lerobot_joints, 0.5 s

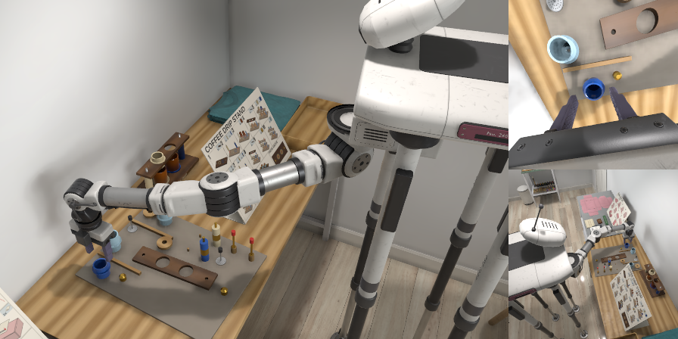R joints -47 90 103 46 80 81 102, 862 288 98, 0 -1 -100, -99 17 0, 58. Torso joints 684. Base. Camera 217 1004 1126, 20 -74 -64, -96 -28 1
{"j1.pos": -47.4, "j2.pos": 89.9, "j3.pos": 103.4, "j4.pos": 46.0, "j5.pos": 80.2, "j6.pos": 80.6, "j7.pos": 101.9, "grip.pos": 53, "t1.pos": 684.5, "forward.pos": 0.0, "left.pos": 0.0, "turn_left.pos": 0.0}

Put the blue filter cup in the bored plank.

{"j1.pos": -46.8, "j2.pos": 88.4, "j3.pos": 104.0, "j4.pos": 43.6, "j5.pos": 80.9, "j6.pos": 79.2, "j7.pos": 103.8, "grip.pos": 53, "t1.pos": 684.5, "forward.pos": 0.0, "left.pos": 0.0, "turn_left.pos": 0.0}
